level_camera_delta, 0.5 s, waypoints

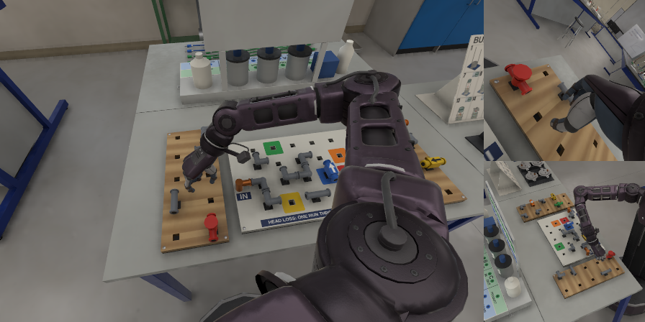R -104 486 305, 1 100 0, -88 1 -48, 27, tips 12 12 104, 13 67 105, 5 37 62, -8 34 55, -18 33 50. Base. Head -40 52. Camera 562, 0 78 62, 100 0 0

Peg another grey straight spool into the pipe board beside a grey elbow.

R420519479499535501501t500500500i500501500m500500500l500500500 B500500500
